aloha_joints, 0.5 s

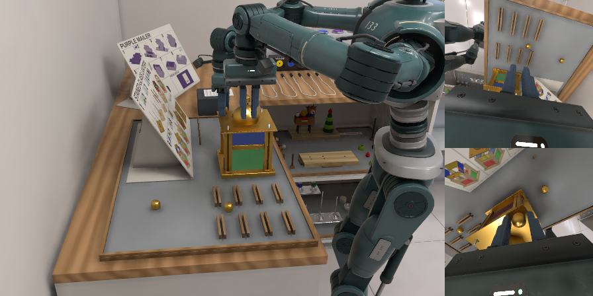R joints 95 -2 -99 63 -82 84 -117, 508 61 176, 0 0 -100, 2 -100 0, 33. L joints 125 71 -111 116 -75 96 -27, 380 326 286, 0 0 -100, 94 34 0, 13. Torso joints 487. Base. Camera 206 1215 665, 23 -86 -46, -97 -25 -1
[2.189, 1.239, -1.942, 2.019, -1.305, 1.684, -0.467, 0.12, 1.650, -0.036, -1.731, 1.094, -1.428, 1.461, -2.050, 0.30, 0.487, 0.000, 0.000, 0.000]

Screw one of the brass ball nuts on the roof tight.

[2.189, 1.240, -1.942, 2.019, -1.305, 1.684, -0.467, 0.12, 1.675, -0.043, -1.774, 1.090, -1.384, 1.437, -1.453, 0.17, 0.487, 0.000, 0.000, 0.000]
